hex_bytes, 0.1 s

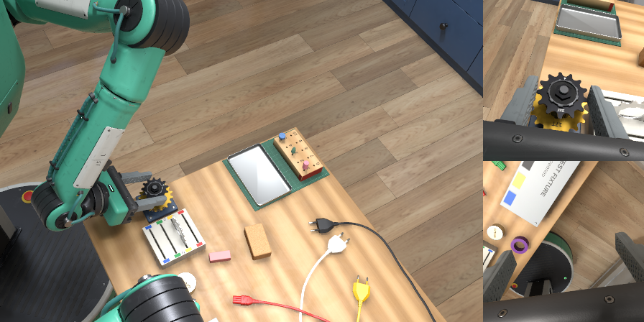R -39 744 157, 0 100 0, -25 0 -97, 110. L -114 944 546, 74 48 47, 53 1 -85, 55. Camera 1019, 6 83 55, 100 -7 0

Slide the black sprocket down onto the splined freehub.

7FF8028008008008010007E97FF81880080080095F
